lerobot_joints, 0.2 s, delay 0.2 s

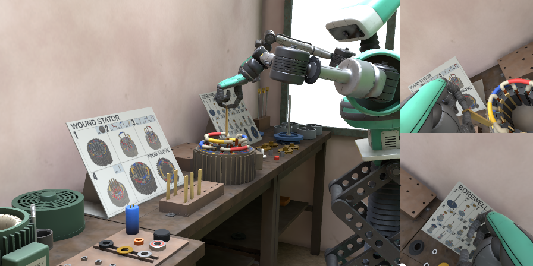R joints 147 82 -121 96 84 -80 27, 501 -473 1065, -12 3 -99, 96 -26 -12, 12, tips 18 28 107, 17 67 107, 7 43 74, -10 40 65, -22 39 59. L joints 111 35 -92 114 58 -82 80, 526 37 1017, 12 1 -99, -99 1 -12, 0, tips 17 -37 106, 20 -52 108, 7 -45 65, -10 -42 58, -22 -41 52. Torso joints 221. Base. Camera 260 1711 1250, 21 -96 -18, -98 -21 1
{"right_j1.pos": 147.1, "right_j2.pos": 82.2, "right_j3.pos": -121.0, "right_j4.pos": 95.6, "right_j5.pos": 83.8, "right_j6.pos": -79.8, "right_j7.pos": 27.3, "right_grip.pos": 12, "right_thumb_x.pos": 17.6, "right_thumb_y.pos": 28.1, "right_thumb_z.pos": 106.6, "right_index_x.pos": 17.3, "right_index_y.pos": 66.7, "right_index_z.pos": 107.3, "right_middle_x.pos": 6.6, "right_middle_y.pos": 43.1, "right_middle_z.pos": 73.7, "right_ring_x.pos": -9.6, "right_ring_y.pos": 40.2, "right_ring_z.pos": 65.5, "right_little_x.pos": -21.5, "right_little_y.pos": 39.2, "right_little_z.pos": 59.2, "left_j1.pos": 110.5, "left_j2.pos": 35.5, "left_j3.pos": -91.8, "left_j4.pos": 113.7, "left_j5.pos": 57.7, "left_j6.pos": -82.5, "left_j7.pos": 80.2, "left_grip.pos": 0, "left_thumb_x.pos": 17.4, "left_thumb_y.pos": -36.7, "left_thumb_z.pos": 106.2, "left_index_x.pos": 19.5, "left_index_y.pos": -51.6, "left_index_z.pos": 108.0, "left_middle_x.pos": 6.7, "left_middle_y.pos": -44.8, "left_middle_z.pos": 64.8, "left_ring_x.pos": -10.4, "left_ring_y.pos": -41.7, "left_ring_z.pos": 57.5, "left_little_x.pos": -21.7, "left_little_y.pos": -41.4, "left_little_z.pos": 52.0, "t1.pos": 221.1, "forward.pos": 0.0, "left.pos": 0.0, "turn_left.pos": 0.0}

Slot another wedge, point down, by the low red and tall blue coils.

{"right_j1.pos": 147.2, "right_j2.pos": 82.2, "right_j3.pos": -120.9, "right_j4.pos": 95.7, "right_j5.pos": 83.9, "right_j6.pos": -79.9, "right_j7.pos": 27.4, "right_grip.pos": 13, "right_thumb_x.pos": 17.1, "right_thumb_y.pos": 27.7, "right_thumb_z.pos": 106.7, "right_index_x.pos": 17.2, "right_index_y.pos": 66.6, "right_index_z.pos": 107.3, "right_middle_x.pos": 6.6, "right_middle_y.pos": 43.2, "right_middle_z.pos": 73.6, "right_ring_x.pos": -9.6, "right_ring_y.pos": 40.2, "right_ring_z.pos": 65.3, "right_little_x.pos": -21.3, "right_little_y.pos": 39.2, "right_little_z.pos": 58.9, "left_j1.pos": 109.4, "left_j2.pos": 20.1, "left_j3.pos": -91.6, "left_j4.pos": 109.6, "left_j5.pos": 56.2, "left_j6.pos": -91.9, "left_j7.pos": 93.6, "left_grip.pos": 0, "left_thumb_x.pos": 18.4, "left_thumb_y.pos": -39.7, "left_thumb_z.pos": 104.2, "left_index_x.pos": 19.7, "left_index_y.pos": -48.3, "left_index_z.pos": 106.1, "left_middle_x.pos": 6.7, "left_middle_y.pos": -44.9, "left_middle_z.pos": 64.8, "left_ring_x.pos": -10.6, "left_ring_y.pos": -41.9, "left_ring_z.pos": 57.4, "left_little_x.pos": -21.2, "left_little_y.pos": -41.0, "left_little_z.pos": 52.4, "t1.pos": 220.3, "forward.pos": 0.0, "left.pos": 0.0, "turn_left.pos": 0.0}
